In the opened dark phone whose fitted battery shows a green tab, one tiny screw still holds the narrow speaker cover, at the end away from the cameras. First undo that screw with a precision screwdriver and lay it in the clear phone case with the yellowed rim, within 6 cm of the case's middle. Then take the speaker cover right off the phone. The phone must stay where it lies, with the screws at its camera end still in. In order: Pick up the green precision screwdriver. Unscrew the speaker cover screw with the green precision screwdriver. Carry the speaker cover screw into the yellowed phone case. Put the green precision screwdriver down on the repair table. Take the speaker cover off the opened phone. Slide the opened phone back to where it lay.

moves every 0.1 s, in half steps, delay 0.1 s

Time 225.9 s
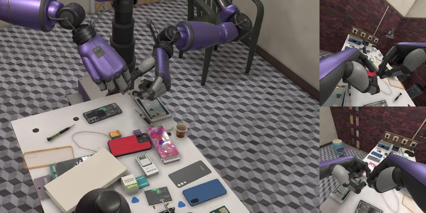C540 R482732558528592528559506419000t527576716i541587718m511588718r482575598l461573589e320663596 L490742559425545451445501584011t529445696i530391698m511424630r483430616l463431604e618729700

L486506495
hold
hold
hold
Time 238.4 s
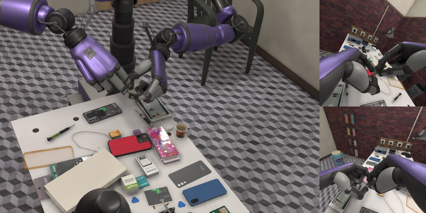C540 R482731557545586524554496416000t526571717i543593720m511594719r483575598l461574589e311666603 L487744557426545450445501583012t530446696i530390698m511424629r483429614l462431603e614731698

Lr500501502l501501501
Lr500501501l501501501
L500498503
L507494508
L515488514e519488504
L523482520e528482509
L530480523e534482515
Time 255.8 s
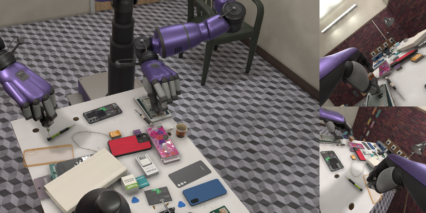C540 R411752523512599498585489449000t525572717i542593720m510594719r482575598l461574589e290665628 L524768560525578443469562572012t530446696i530390698m511424629r483430616l463432604e603703676

R502498491
R506500479
R508500469
R510500463t502508498i498494498m500497499
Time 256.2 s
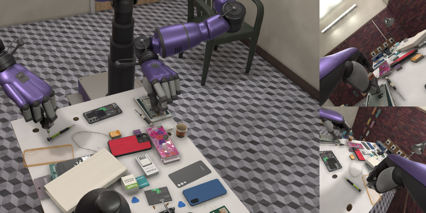C540 R412752518512599499585489449000t525572717i542593720m510594719r482575598l461574589e293665624 L524768560525578443469562572012t530446696i530390698m511424629r483430616l463432604e603703676

R510500460t502509497i498493497
R511500458t502510497m500496498
R511500458e543498445
R510500460e544494448
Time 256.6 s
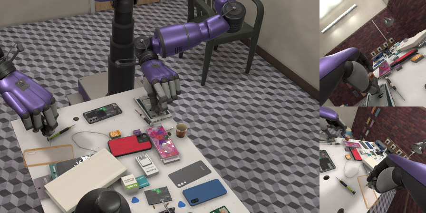C540 R415753509512599500585489449000t525573717i542593720m510594719r482575598l461574589e298665617 L524768560525578443469562572012t530446696i530390698m511424629r483430616l463432604e603703676

R510504460
R510510463
R508514469
R508512473
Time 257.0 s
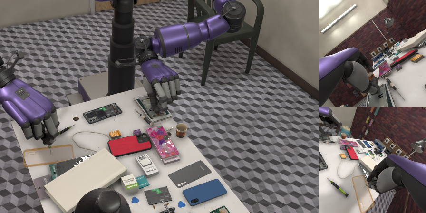C540 R417755501512599500586490449000t525573717i542593720m510594719r482575598l461574589e303665611 L524768560525578443469562572012t530446696i530390698m511424629r483430616l463432604e603703676

R506508479
R505502484
R502498487
R502496491
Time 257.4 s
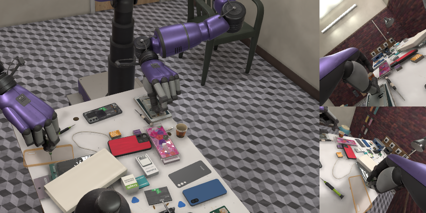C540 R419756495512599499585489449000t525573717i542593720m510594719r482575598l461574589e307666607 L524768560525578443469562572012t530446696i530390698m511424629r483430616l463432604e603703676

R502496494
R502496494t502508498m500497499
R503496492t502506498i499494498m500498499
R503496492
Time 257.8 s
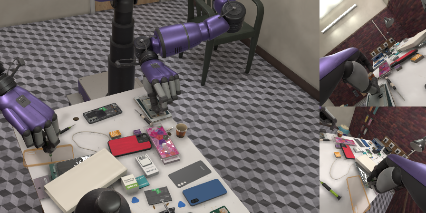C540 R419756494512599499585489449000t525573717i542593720m510594719r482575598l461574589e308666606 L524768560525578443469562572012t530446696i530390698m511424629r483430616l463432604e603703676

R502494494
R502494494t502508498i498494498m500497499
R500494493t502507498i498495498
R500494493
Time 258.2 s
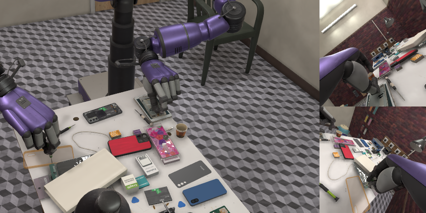C540 R420756491512599499585489449000t525573717i542592720m510594719r482575598l461574589e310666604 L524768560525578443469562572012t530446696i530390698m511424629r483430616l463432604e603703676

R503490492
R504486495
R501488498
hold
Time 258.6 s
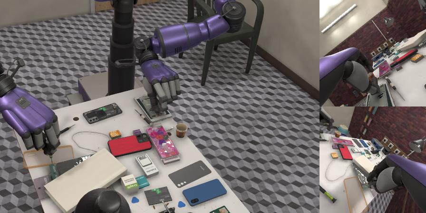C540 R420754490512599499585489449000t525573717i542593720m510594719r482575598l461574589e311665603 L524768560525578443469562572012t530446696i530390698m511424629r483430616l463432604e603703676

hold
hold
hold
hold
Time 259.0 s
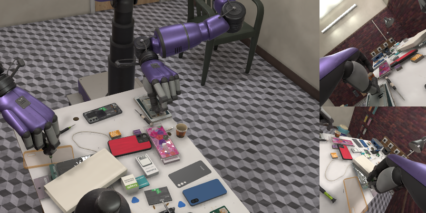C540 R420754490512599499585489449000t525573717i542593720m510594719r482575598l461574589e311666604 L524768560525578443469562572012t530446696i530390698m511424629r483430616l463432604e603703676

hold
R497496510
R494496521
R490496530
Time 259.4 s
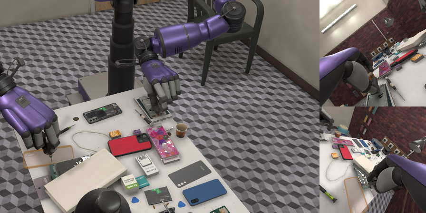C540 R420754491512599499585489449000t525573717i542593720m510594719r482575598l461574589e311665604 L524768560525578443469562572012t530446696i530390698m511424629r483430616l463432604e603703676

R488496536i498494498
R489496539t502509497m500496498
R490498537500500500500t502510497i498493498
R490498530
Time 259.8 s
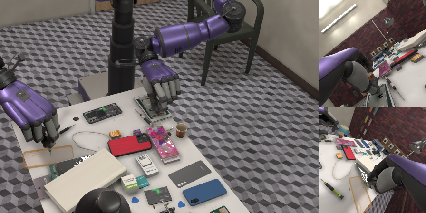C540 R418753498512599497585488448000t525573717i542593720m510594719r482575598l461574589e305665609 L524768560525578443469562572012t530446696i530390698m511424629r483430616l463432604e603703676

R492498521
hold
hold
Rt502508498i498494498
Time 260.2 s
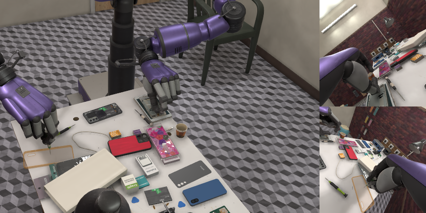C540 R417753501512599497585488448000t525573717i542592720m510594719r482575598l461574589e302666613 L524768560525578443469562572012t530446696i530390698m511424629r483430616l463432604e603703676

R499498504t502506498i498495498m500498499
hold
hold
hold
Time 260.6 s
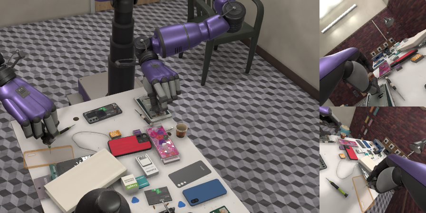C540 R417753502512599498585489449000t525572717i542593720m510594719r482575598l461574589e302666612 L524768560525578443469562572012t530446696i530390698m511424629r483430616l463432604e603703676

R506486505 L501474508t500499500i500501500
R514472511e522492477 L502448517t500498499i500503499m500500499r500500499l500500499e516480499
R522454517e522488477 L504420525500500503500t500499500i500501500m500500501r500499500l500499500e524464501
R528446519e522488477 L501412528501500506500r500500501e529464504
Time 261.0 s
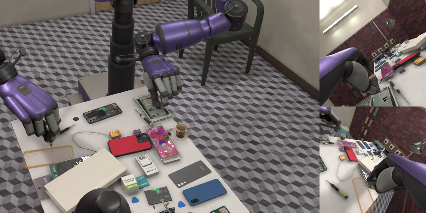C540 R419750503512599498585489449000t525572717i542593720m510594719r482575598l461574589e302665612 L524761562524578442469562572010t530445695i530391698m511424629r483430615l463432604e605701676

R532450524500500500500t502508498i498494498m500497499 L493424520501504516500r500500501l500500501e535480513
R537460530501502498500t502509497 L482452511500506527500e536504522
R541472535502506497500t502510497i498493498m500496498 L476472502498506533500e535520526
R542482541504508495500 L471486498497508535500e531532528
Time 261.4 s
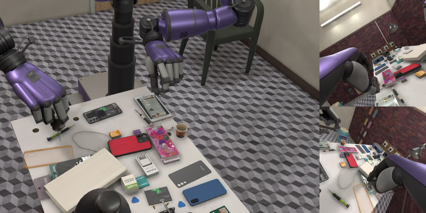C540 R427740508513599498584488447000t525573717i542593720m510594719r482575598l461574589e302662613 L521747566510581442462557573011t530445696i530391698m511424630r483430616l462432605e612696678

R542492544505508494500 L472496497497508535500e530540533
R542498544505508494500i498493497 L474500495495508536500e528544536
R541500548506508495500 L474502495495508536500e525546536
R541500548508508493500 L472504497495510536500e525546536
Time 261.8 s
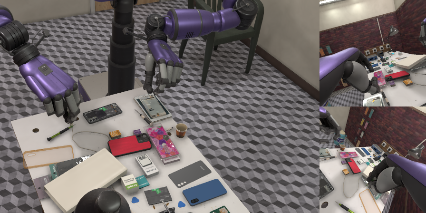C540 R437739518516599500579487440000t525573717i542592720m510594719r482575598l461574589e301662614 L513746564485580441452546575011t530445696i530391698m511424630r483430616l462432605e617702684

R541500545505510494500 L471504496494510535500e523548537
R540502547505510494500 L472504494494508535500e517550538
R541502548506508495500 L471506496495508536500e513552537
R541500545506508495500 L472506497495508536500e510552537
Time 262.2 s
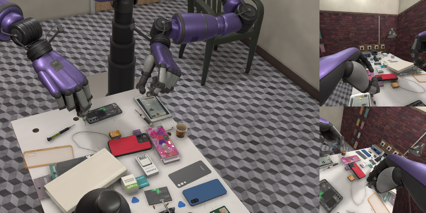C540 R446739528520598502573486433000t525573717i542592720m510594719r482575598l461574589e301662614 L505747563461571442447534577011t530445696i530391698m511424630r483430616l462432605e621711690

R543502547506508495500 L472508494495508536500e504556538
R541500548505508494500 L472506494495508536500e500558537
R541500548505508494500 L471508496495508536500e494560535
R543502547506508495500 L471510496495506536500e488562536
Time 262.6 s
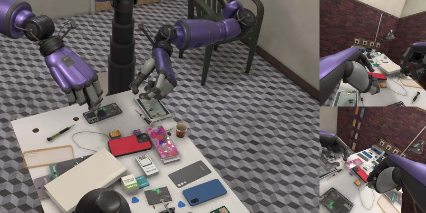C540 R456740538525597504567486427000t525573717i542592720m510594719r482575598l461574589e302662612 L497748561439557444445520581011t530445696i530391698m511424630r483430616l462432605e622721697

R543502547506508495500 L470510493495506536500e479566534
R541502545506508495500 L471508496495506536500e475566534
R535502543504508495500 L474508498496506532500
R531500538504506495500 L477506498495504526500
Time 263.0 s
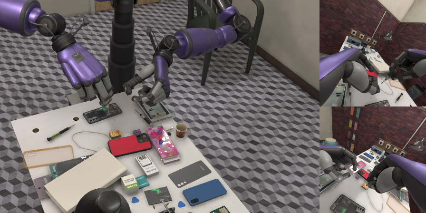C540 R465740547529596506561487422000t525573717i542592720m510594719r482575598l461574589e305662610 L489749559423538448447507584011t530445696i530391698m511424630r483430616l462432605e619733704

R526500529504504498500 L480506497496502522500
R519500522504502498500 L483506500497500518500
R509500514 L492502501500498510500
R502500507501500498500 L498502503500498503500
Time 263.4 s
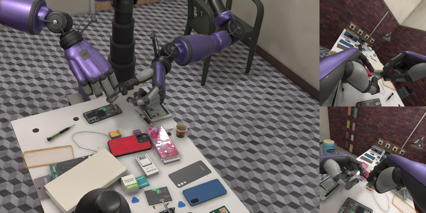C540 R471741553531595507557487419000t525573717i542592720m510594719r482575598l461574589e308663607 L485749559417525450449500586011t530445696i530391698m511424630r483430616l462432605e613744709

L499498502
Rt502506498i498495498m500498499
hold
hold
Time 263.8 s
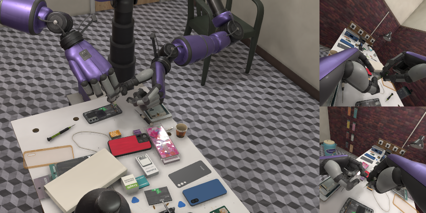C540 R471741553531595507557487419000t525573717i542593720m510594719r482575598l461574589e308663607 L485749559417525450448500585011t530445696i530391698m511424630r483430616l462432605e612744709

L491500498
L485500494e489494482
L477502488
L472502484501500498500
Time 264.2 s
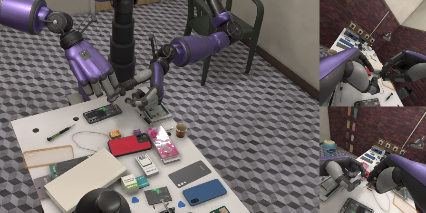C540 R471741553531595507557487419000t525572717i542593720m510594719r482575598l461574589e308663607 L482750557417524450448500586011t530445696i530391698m511424630r483430616l462432605e610744707

L471504486
L471504486
L474506488e476496479
L478504489e480494480
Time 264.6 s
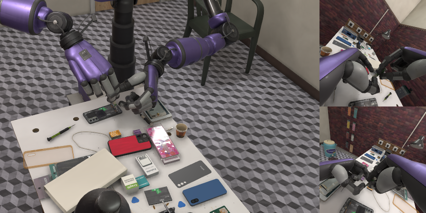C540 R471741553531595507557487419000t525572717i542593720m510594719r482575598l461574589e308663607 L476751553417525450449500586011t530445696i530391698m511424630r483430616l462432605e604744703

L483502492e481498486
L486504495e484498488
L491500498e489498492
Le496498495
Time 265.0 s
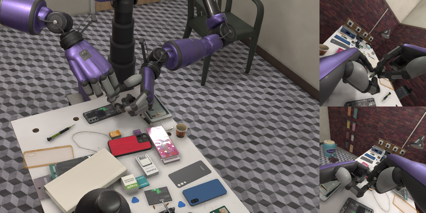C540 R471741553531595507557487419000t525572717i542593720m510594719r482575598l461574589e308663607 L473752551417525450448500586011t530445696i530391698m511424630r483430616l462432605e601745701

hold
hold
Lt499496500i500505500
Lt499495500
Li500506500
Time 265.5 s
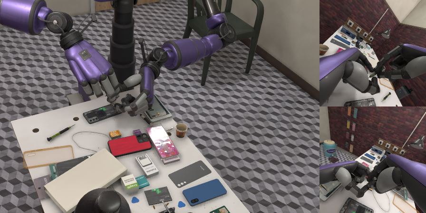C540 R471741553531595507557487419000t525572717i542593720m510594719r482575598l461574589e308663607 L473752551417525450448500585010t530444696i530392698m511424630r483430616l462432605e601745701

Lt500497500i500506500
Li501506500
Lt501498500i501506499
Lt500497500i501506499
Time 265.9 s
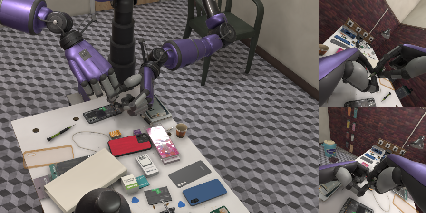C540 R471741553531595507557487419000t525572717i542593720m510594719r482575598l461574589e308663607 L473752551417525450448500585001t529439696i531398699m511424630r483430616l462432605e601745701

Lt500497500i500506500
Lt500499499i500503498m500499499r500500499l501500499
Lt501495497i501506496m500500495r500500495l501499496
Lt501490495i502510493m500501494l501499495
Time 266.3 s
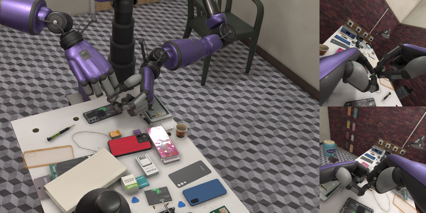C540 R471741553531595507557487419000t525572717i542593720m510594719r482575598l461574589e308663607 L473752551417525450448500585000t529438696i531402699m511424629r483430616l463432604e601745701

Lm500501494r500500495l501499495
Lt501489496i502511495m500500494r500500495l501499496
Lm500500494r500499495l501499496
Lm500500495r500499495l501499496
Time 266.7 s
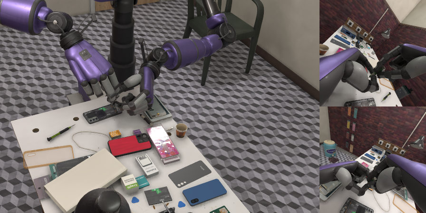C540 R471741553532595507557487419000t525572717i542593720m510594719r482575598l461574589e308663607 L473752551417525450448500585000t529437695i532403697m511424622r483430609l463430598e601745701

Lm500500495r500499495l500499496
Lm500500495r499499495l500499496
Lm500499495r499499495l500499496
hold
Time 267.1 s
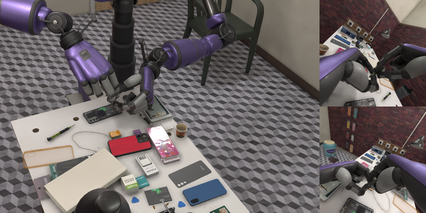C540 R471741553532595507557487419000t525572717i542593720m510594719r482575598l461574589e308663607 L473752551417525450448500585000t529436695i532403698m512424614r483429602l463428592e601745701

Lm500498497r500498497l500499497
hold
hold
Rt502504498i499496498m500499499r500500501l501499501 Lm500499499r499497499
Rt501496500i500504500m501505500r500496505l502497506
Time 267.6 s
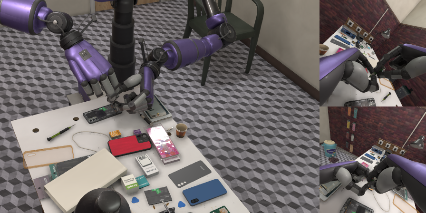C540 R471741553532595507557487419000t525572717i542593720m510594719r482575598l461574589e308663607 L473752551417525450448500585000t529436695i532403698m512422610r483427599l462427589e601745701

Rt501487501i500509500m501512501r500497509l502496511
Rt501484501i500509499m501513501r500497514l501497511
Ri500513500m500512502r500499511
Ri499509500m500505500r500499507l501499504
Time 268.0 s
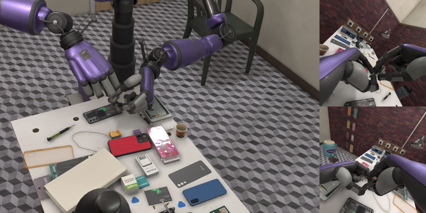C540 R471741553531595507557487419016t526561718i542601719m511604719r483571608l463569600e308663607 L473752551417525450448500586000t529436694i531403698m512421610r482425598l462427589e601744701

Ri499505500m500501500r500500503l501499502
Ri500499500l501499502
Ri500499500l500500501
hold
hold
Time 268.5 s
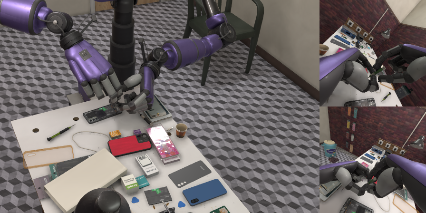C540 R471741553531595507557487419027t527556718i541608719m511609719r483570616l463568604e308663607 L473752551417525450448500585000t529436694i531403698m512421610r482425598l462427589e601745701

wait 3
R493492500
R483484492
R470478480
R456476469
R447484463
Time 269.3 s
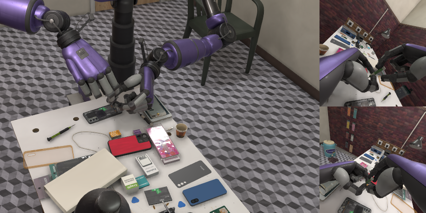C540 R466738550531595507557487419027t527556718i541608719m511609719r483570616l463568604e304663611 L473752551417525450448500585000t529436694i531403698m512421610r482425598l462427589e601745701

R444498461
R452508467
R465508474
R480504487
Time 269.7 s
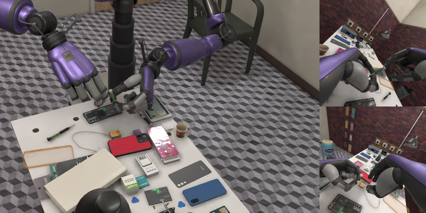C540 R456737542532595507558487419027t527556718i541608719m511609719r483570616l463568604e299664615 L473752551417525450448500585000t529436694i531403698m512421610r482425598l462427589e601745701

hold
R498498503
Lt502491498i502512494
R499498502
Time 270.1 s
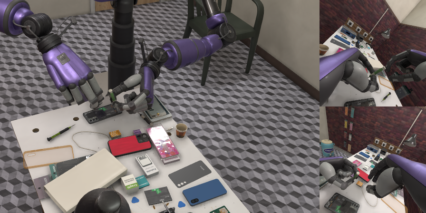C540 R454738540532595507557487419027t527556718i541608719m511609719r483570616l463568604e298664617 L473752551417525450448500585000t529436694i531403698m512421610r482425598l462427589e601745701

hold
hold
Rt499497501i500505502m500498499
Rt499480504i499524505m498483485
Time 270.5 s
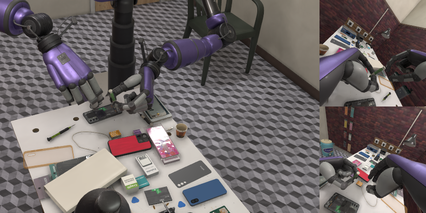C540 R454738540531595507557487419028t526555718i541610720m511608719r483570616l463568604e298664617 L473752551417525450448500585000t529436695i531403698m512421610r482425598l462427589e601745701

Rt499454504i494545504m498468455
Rt501444500i490558498m499473432
Rt501449495i492543495m502492437
Rt501469494i491526493m502500463
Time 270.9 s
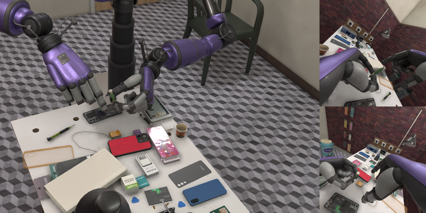C540 R454738540531595507557487419092t526503721i533666722m509575657r483570616l463568604e298664617 L473752551417525450448500585000t529436695i531403698m512421610r482425598l462427589e601745701

Rm501499484
Rt500496499i496505498m500498493 Lr500499500
Lr501499500l499500500
Lr500500499
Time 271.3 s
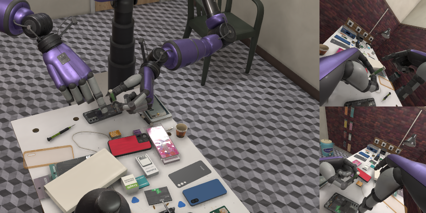C540 R454738540531595507557487419123t526481716i526683717m511576630r483570616l463568604e298664617 L473752551417525450448500585000t529436695i531403698m512421610r483424598l461427589e601745701

R499500502501500498500t500508502i500483503 Ll500499500
R499502502502500497500t500514501i500481502 Ll500499500
R498504503506502495500t500514501i500485501 Ll502500500
R498508503510502490500i500490499
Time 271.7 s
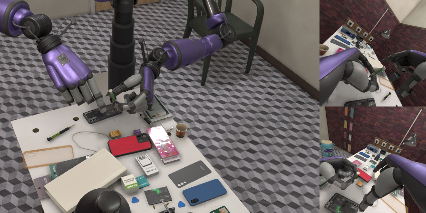C540 R454739541534594509556488418101t526492717i526664720m511576630r483570616l463568604e298664617 L473752551417525450448500585000t529436695i531403698m512421610r483425598l460427588e601745701

R498508503510502487500i500488500
R496510502510502487500i500488500
R498510503510504490500t500503498i500487500
R499508502510504490500t500510500i500488500
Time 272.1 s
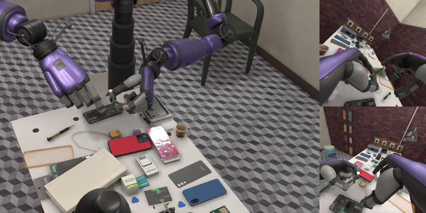C540 R454741541541590515555489417090t526497718i526650719m511576630r483570616l463568604e297665618 L473752551417525450448500585000t529436695i531403698m512421610r483425598l461427588e601745701

R499508502510504490500t500512500i500488500
R498508503510504487500t500512500i500488500
R498510503510502487500t500511500i500488500
R496508502510502490500t500511500i500488500
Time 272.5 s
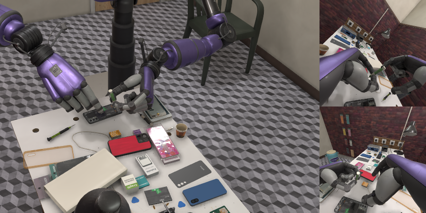C540 R455743542549585522552492415068t527512718i527634719m511576630r483570616l463568604e296666619 L473752551417525450448500585000t529436695i531403698m512421610r483425598l461427588e601745701

R496508502510504490500t500511500i500488500
R498510503510504490500t500511500i500488500
R498510503510504487500t500511500i500488500
R500512503510504487500t500511500i500488500
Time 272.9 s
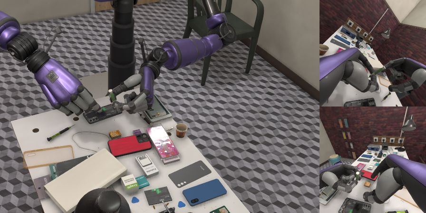C540 R455745542556578527550494414046t527526718i527620720m511576630r483570616l463568604e296667620 L473752551417525450448500586000t529436695i531403698m512421610r483425598l461427588e601745701

R501514506510504490500t500512500i500488500
R502510504510504490500t500513500i501489500e519502474
R501512506510502490500t500514500i500494500
R504512505510502490500t500514500i500497500
